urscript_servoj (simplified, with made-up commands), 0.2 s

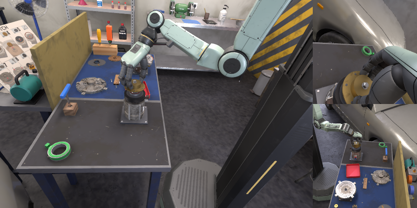R joints 13 3 106 35 -96 -65, 510 29 195, 0 0 -100, 50 86 0, 47, tips 19 22 149, 31 88 150, 7 89 150, -14 51 67. Torso joints 837. Base. Camera 291 645 582, 14 -78 -61, -96 -25 9
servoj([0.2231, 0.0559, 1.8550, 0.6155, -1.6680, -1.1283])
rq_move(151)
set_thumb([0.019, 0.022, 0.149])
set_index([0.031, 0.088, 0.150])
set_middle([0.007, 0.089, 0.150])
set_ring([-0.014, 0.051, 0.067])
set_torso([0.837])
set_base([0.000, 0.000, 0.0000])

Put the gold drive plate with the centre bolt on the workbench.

servoj([0.2120, 0.1030, 1.7989, 0.6123, -1.6552, -1.1246])
rq_move(183)
set_thumb([0.023, 0.061, 0.137])
set_index([0.029, 0.069, 0.145])
set_middle([0.007, 0.069, 0.143])
set_ring([-0.014, 0.051, 0.068])
set_base([0.000, 0.000, -0.0002])
